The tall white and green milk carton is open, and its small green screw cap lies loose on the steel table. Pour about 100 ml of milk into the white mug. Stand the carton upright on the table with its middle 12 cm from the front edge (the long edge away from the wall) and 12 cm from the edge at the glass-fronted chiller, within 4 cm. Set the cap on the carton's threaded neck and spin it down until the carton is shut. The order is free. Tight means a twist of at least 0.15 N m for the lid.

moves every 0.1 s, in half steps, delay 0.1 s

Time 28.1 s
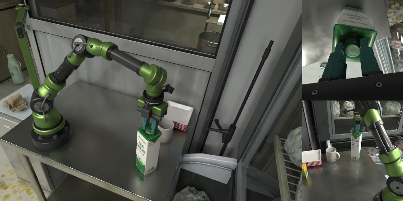C536 R509640389500600500580500440026e446582434

hold
hold
hold
R500508500500512500500
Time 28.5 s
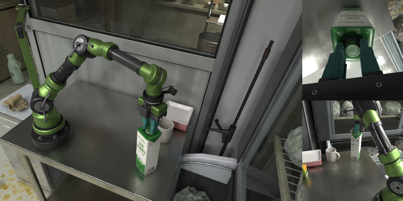C536 R509640389500600500573500432026e446583436

R500514500500536500500
R498518500502556502500
R498522498502562502500
R498522500502562502500
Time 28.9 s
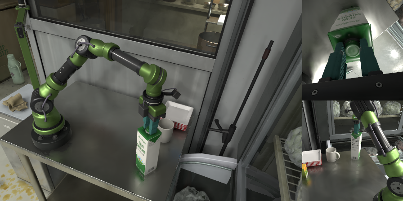C536 R509640389501600500551500414026e447584437

R498522500502562502500
R499522504502564502500
R501522504502564500500
R501522504502550500500
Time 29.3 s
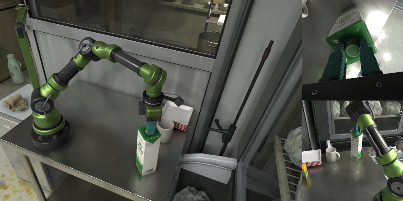C536 R509640388500600499508499400026e450587440

R499522504502526502500
hold
hold
R500504502502500500529
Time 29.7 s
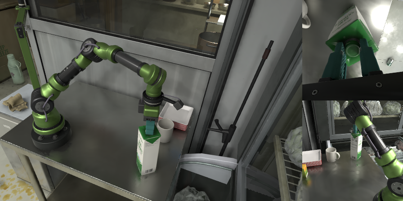C536 R509640388501600500492500400026e451589441

hold
R500500502
R499494504
R500478502
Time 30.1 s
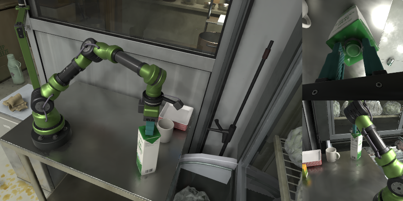C536 R509640389500600500492500400040e451589441

R498464502
R480452508
R458446515
R438452521
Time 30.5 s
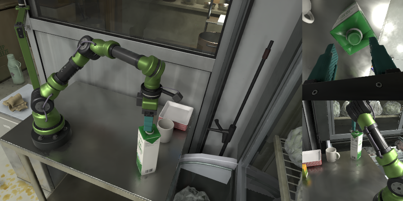C536 R506632390501600500492500400055e449586440

R429464525
R440476521
R458486515
R478494507
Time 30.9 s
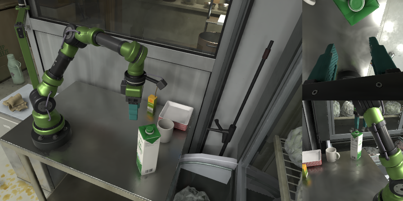C536 R493625394501600500492500400055e435577445

R491498502
hold
hold
hold
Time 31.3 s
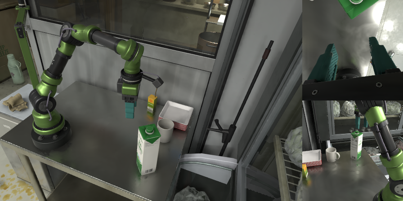C536 R491624395501600500492500400055e432576446

hold
hold
hold
hold
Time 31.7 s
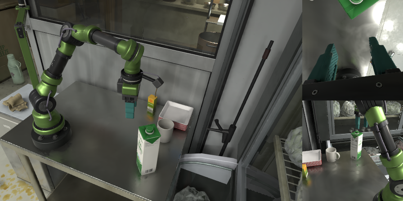C536 R491624395501600500492500400055e433576446

hold
hold
hold
hold
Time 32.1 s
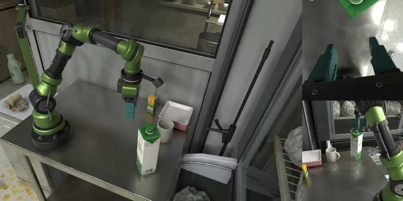C536 R491624395501600500492500400055e433576446

hold
hold
hold
hold
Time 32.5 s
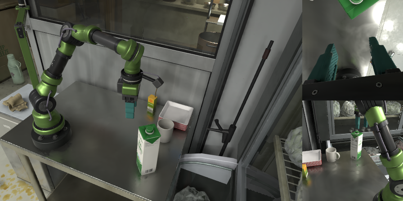C536 R491624395501600500492500400055e433576446

done
